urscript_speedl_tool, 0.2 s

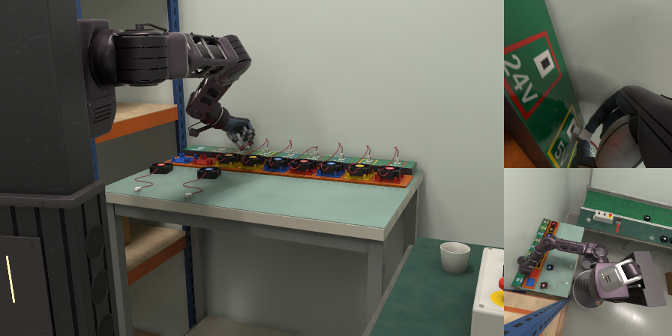R -17 346 1552, 57 79 -22, 46 -9 89, 3, tips 15 27 90, 15 49 92, 5 37 55, -8 35 49, -18 35 44. Base. Camera 379, -1 25 97, 100 3 0

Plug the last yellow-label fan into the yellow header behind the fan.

speedl(in_tool([0.015, -0.004, -0.003, 0.00, 0.00, 0.00]), a=5)
rq_move(255)
set_thumb([0.000, 0.000, 0.000])
set_index([0.000, 0.000, 0.000])
set_middle([0.000, 0.000, 0.000])
set_ring([0.000, 0.000, 0.000])
set_little([0.000, 0.000, 0.000])
set_base([0.000, 0.000, 0.00])
